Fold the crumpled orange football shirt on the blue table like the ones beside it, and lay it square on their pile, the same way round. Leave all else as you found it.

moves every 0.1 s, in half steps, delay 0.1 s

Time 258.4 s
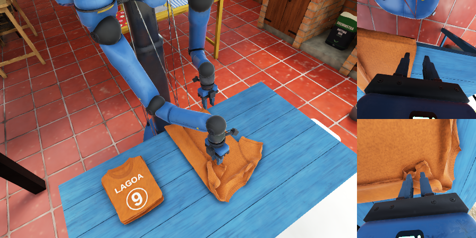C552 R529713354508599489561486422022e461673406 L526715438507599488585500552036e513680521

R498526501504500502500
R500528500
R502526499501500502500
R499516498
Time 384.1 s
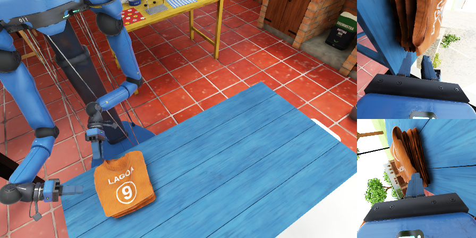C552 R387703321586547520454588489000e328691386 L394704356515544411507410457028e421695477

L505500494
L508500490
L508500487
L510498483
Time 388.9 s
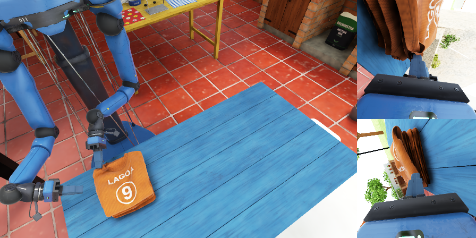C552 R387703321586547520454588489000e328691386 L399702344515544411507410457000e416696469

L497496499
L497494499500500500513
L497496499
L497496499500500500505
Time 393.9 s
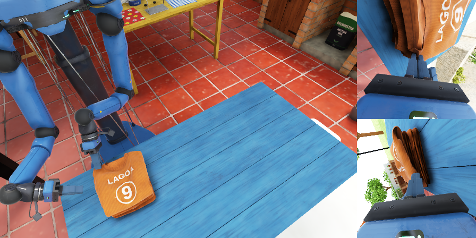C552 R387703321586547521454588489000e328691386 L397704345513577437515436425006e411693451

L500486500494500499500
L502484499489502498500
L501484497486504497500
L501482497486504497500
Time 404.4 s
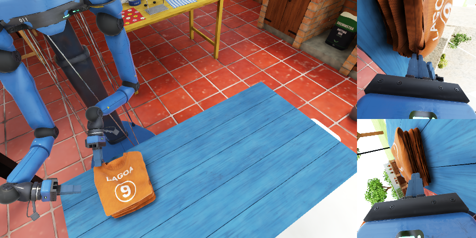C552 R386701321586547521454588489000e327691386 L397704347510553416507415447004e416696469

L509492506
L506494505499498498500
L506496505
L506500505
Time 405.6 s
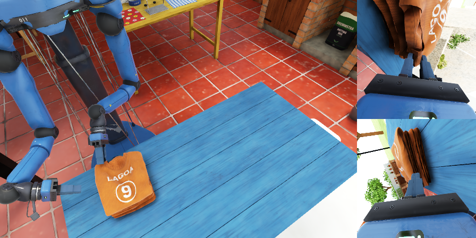C552 R386701321586547520454588489000e327691386 L400703349512553416507415448022e417696471

hold
L501496497
L501496497
L499494498
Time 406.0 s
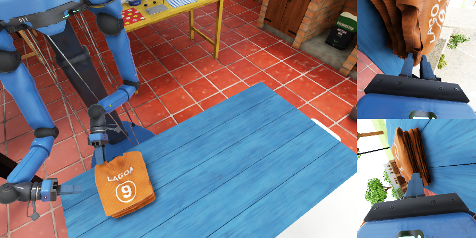C552 R386701321586547520454588489000e327691386 L400702348512553416507415448022e417696470

L498494501
L498496504
L496496508
L495496511
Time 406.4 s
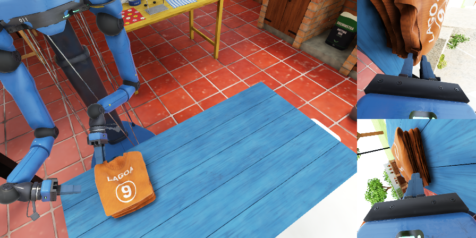C552 R386701321586547521454588489000e327691386 L400701349512552416507415448022e417696470

L493496515
L492496517
L491496518
L487496521
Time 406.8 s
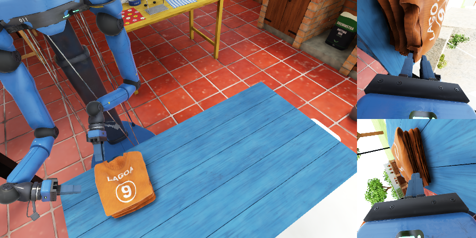C552 R386701321586547521454588489000e327691386 L399700352512552416507415448022e418695472

L487496523
L490498524
L493498515
L498498504
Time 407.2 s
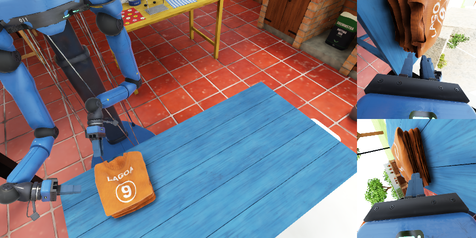C552 R386701321586547521454588489000e327691386 L396700357512553416507415448022e419695475

hold
hold
L493510505499500498494
L490520510497498499488
L488522511496498501500
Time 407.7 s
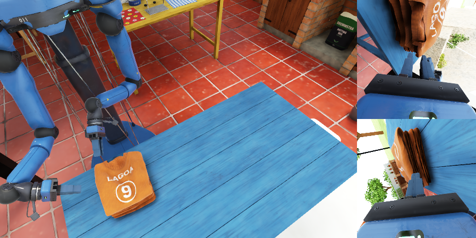C552 R386701320586547521454588489000e327691386 L395700358512552416506415448022e420695476

L491522508493498500490
L492522506493498500500
L494524502494498499500
L494526499497498499500
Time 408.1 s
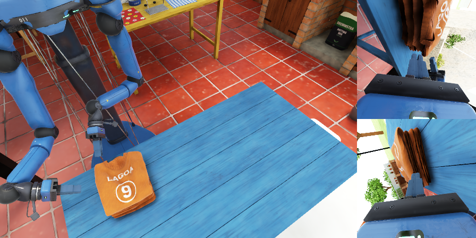C552 R386701321586547520454588489000e327691386 L393705359513548413507412452003e422695479

L496528498
L495530496
L497530495500500500495
L497528495
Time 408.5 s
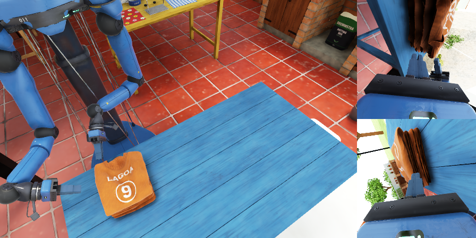C552 R386701321586547520454588489000e327691386 L392712359514547413508412453003e422695479

L497526495
L498520497
L501512497
L501506497
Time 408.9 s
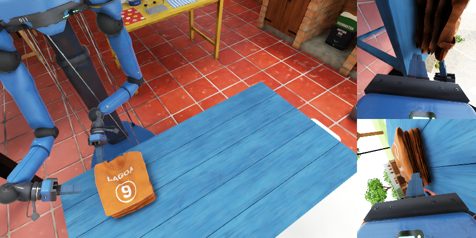C552 R386701321586547520454588489000e327691386 L391717358514547413508412454000e422695479

hold
hold
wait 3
L502500499
L505500497
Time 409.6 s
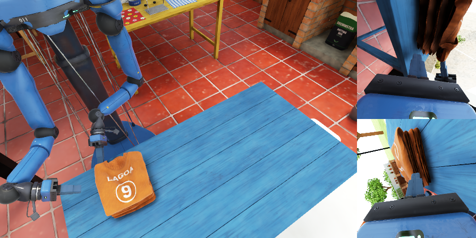C552 R386701321586547520454588489000e327691386 L392718357514547413508412453000e422695478

L507498493
L508498490
L505500489
L506500491
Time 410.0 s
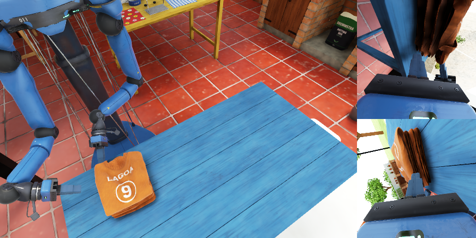C552 R386701321586547520454588489000e327691386 L393718356514547413508412453000e421695478

L506500491
L506500491
L506500491
L506500491
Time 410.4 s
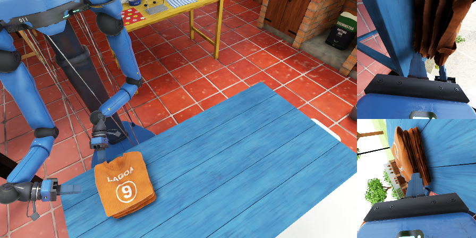C552 R386701321586547520454588489000e327691386 L394718353514547413508412453000e420695477

L508500490
L508500490
L506500491
L506498491
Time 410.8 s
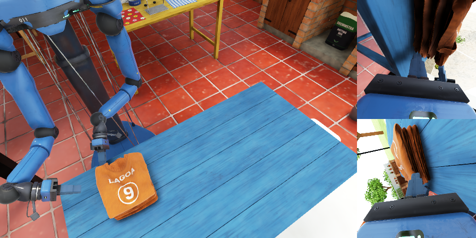C552 R386701321586547520454588489000e327691386 L396718351514547413508412453000e419695476

L506498491
L506500491
L506500491
L506500491
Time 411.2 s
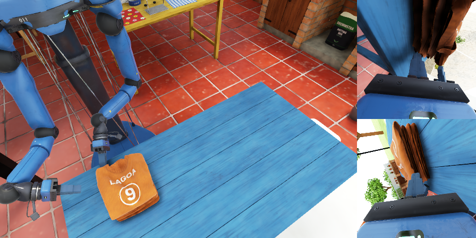C552 R386701321586547520454588489000e327691386 L397718349514547413508412453000e419695475

L505500494
L505500494
L505500494
L504500495
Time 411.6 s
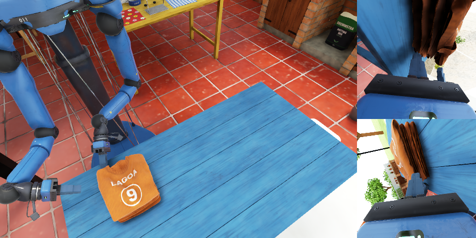C552 R386701321586547520454588489000e327691386 L398718348514547413508412453000e418695474

hold
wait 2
L501500497
L502500496
L504500495
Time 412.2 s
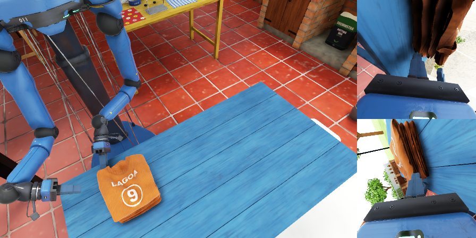C552 R386701321586547520454588489000e327691386 L398718347514547413508412453000e418695473

L504500495
L504500495
L504500495
L504500495
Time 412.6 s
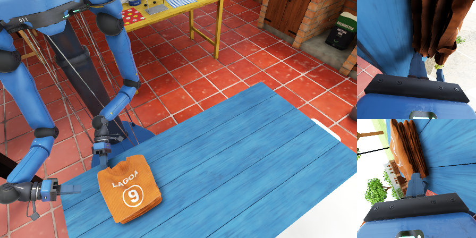C552 R386701321586547520454588489000e327691386 L399718346514547413508412453000e418695472

L504500495
hold
L502500499
L502500499
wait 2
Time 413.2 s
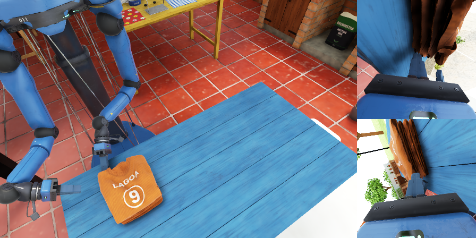C552 R386701321586547520454588489000e327691386 L400718345514547413508412453000e418695472

hold
R497498499 L492500510
R495496496 L487500521
R492494496 L486498526
R492494498 L485496525
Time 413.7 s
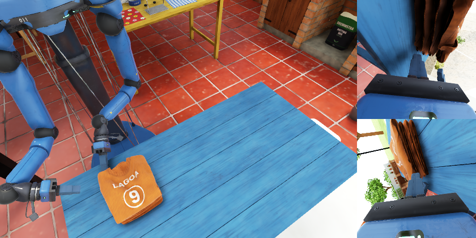C552 R386700320586547520454588489000e327691386 L398718348514547413508412453000e418695473

R492492498 L487496523
R492492498 L490494521
R491492497 L492494520
R491492497500500500513 L492494520500500500513
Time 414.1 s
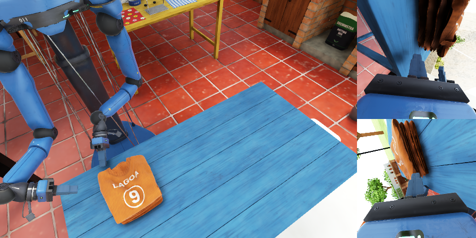C552 R384699320586547520454588489000e327691385 L395717353514547413508412453000e420695477

R491490497500502500500 L495486521
R489488498500506500527 L497478521500500500527
R489486498499508503500 L501468523
R490486500499508503531 L504460524499500498531
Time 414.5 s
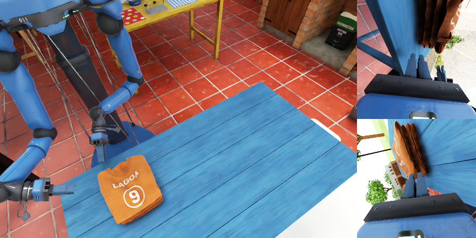C552 R381696319586547518454588491016e326691385 L394714358514547413508412453016e422695479

R490486500501508502500 L506458523
R490486500502508503516 L510460522500500500516
R490486500501508504500 L514464520
R489488502499510503514 L514468520500500500514
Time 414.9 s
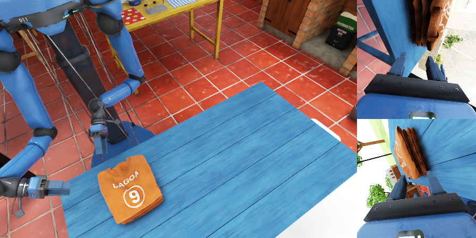C552 R379693319586550513451587494054e326691386 L396705363515547413507412454054e424694483

R489488502499510503500 L515470519
R491488504501510504514 L518470519500498500514
R491488504501510504500 L521470520
R491488504499510503514 L522472521500500500514
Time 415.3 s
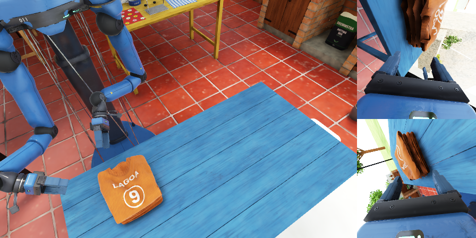C552 R377691319585552506448585498081e325692389 L400698368515547413508412454081e425694486

R492488506499508503500 L524474520
R493490507499508503500 L524476520
R495494503501506502500 L515486511
hold
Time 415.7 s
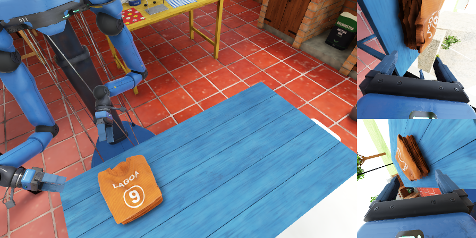C552 R375688321584554500446584502094e325693392 L405692372515547413508412454094e426692492

L502500499
R500500500
L500498500
R501492502e500494500 L498492501e501492502
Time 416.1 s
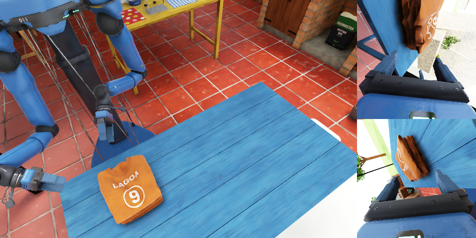C552 R375689320584554500446584502094e325693392 L405692372515547413508412454094e426692492

R500480500e500482500 L498482501e501480502
R500468500e500468500 L500470500e501468502
R500458500e500460500 L500458500e500460500
R500450500e501456497 L500448500e499458498
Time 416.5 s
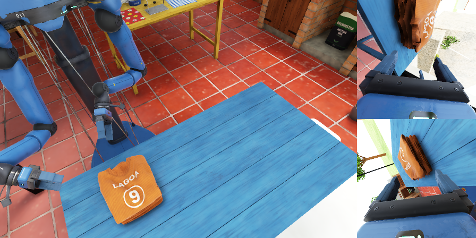C552 R375683320584554500446584502094e325689391 L405687372515547413508412454094e426688492

R500448500e499456496 L500446500e498458497
R500454500e499458498 L500454500e500458500
R500456500e500458500 L500456500e500458500
R498458501e500458500 L500458500e501458502
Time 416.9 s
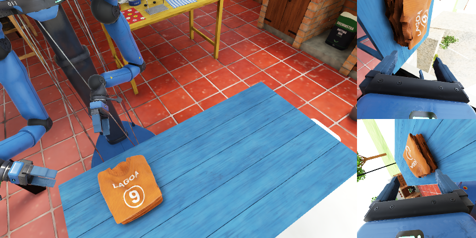C552 R375672320584554500446584502094e325679391 L405676372515547413507412454094e426679491

R498460501e500460500 L500458500e501458502
R501460502e501460502 L500460500e501460502
R501458502e500460500 L500458500e500460500
R500460500e500460500 L500460500e501460502
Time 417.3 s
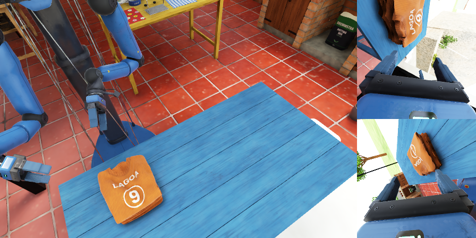C552 R375663320584554500446584502094e325670391 L405667372515547413507412454094e426670491

R500462500e500460500 L500460500e501460502
R500460500e500460500 L500460500e501460502
R500462500e501460502 L500462500e501460502
R500470500e501462504 L500472500e503458505
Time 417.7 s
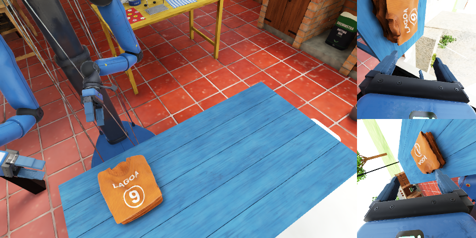C552 R375654320584554500446584502094e325661391 L405658372515547413508412454094e426661491

R500484500e499474506 L500484500e503470505
hold
hold
hold
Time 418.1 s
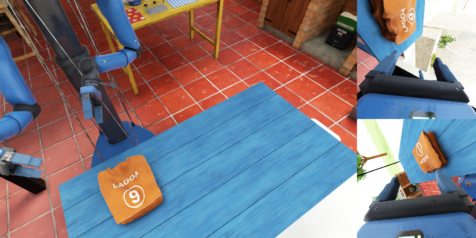C552 R375651320584554500446584502094e325655392 L405655372515547413508412454094e426654492

hold
hold
hold
hold
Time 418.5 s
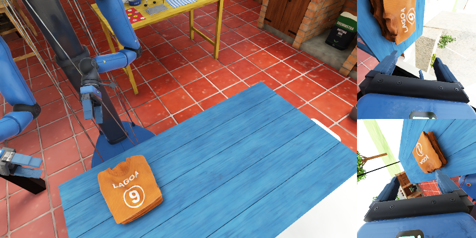C552 R375651320584554500446584502094e325655392 L405655372515547413508412454094e426655492

hold
hold
hold
hold
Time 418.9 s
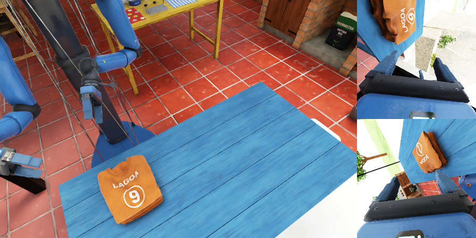C552 R375651320584554500446584502094e325655392 L405655372515547413508412454094e426655492

done
